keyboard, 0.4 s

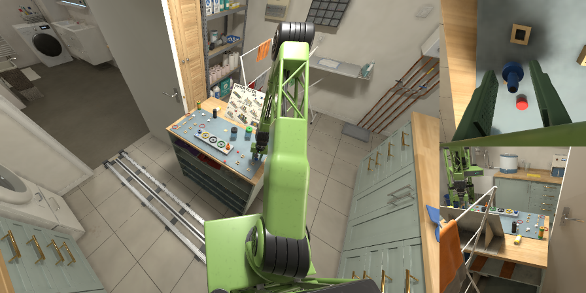R 262 891 635, 0 100 0, -98 0 21, 40. Base. Head -8 50. Camera 1759, 0 77 64, 100 0 0

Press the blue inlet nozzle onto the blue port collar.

> f6
